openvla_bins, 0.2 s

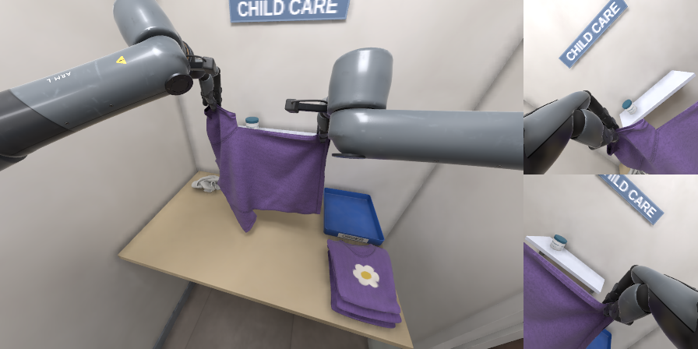R 157 -100 459, 9 56 82, 24 -82 53, 0, tips 15 40 124, 24 50 125, 6 51 126, -13 48 121. L -129 -194 488, 1 55 84, -25 81 -53, 0, tips 16 -40 124, 24 -53 126, 6 -48 125, -13 -48 121. Base. Head -4 36. Camera 654, 0 -81 -59

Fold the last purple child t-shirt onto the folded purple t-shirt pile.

132 130 145 126 127 129 0 128 128 128 128 128 128 128 128 128 128 128 128 132 129 145 125 127 130 0 128 128 128 128 128 128 128 128 128 128 128 128 128 128 128 128 128
